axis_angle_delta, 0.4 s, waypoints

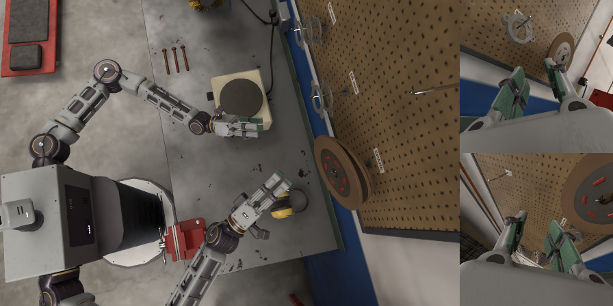R 785 -56 637, 78 49 40, 35 20 -92, 44. L 795 177 382, 84 -37 39, -54 -54 65, 40. Camera 637 -126 1424, 4 21 -98, 98 -20 0

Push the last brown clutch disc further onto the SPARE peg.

right position: 8.6 0.7 -9.1; rotation: -0.15 0.52 -0.84 26.8
left position: 0.0 0.1 0.0; rotation: 0.82 -0.20 -0.54 0.1
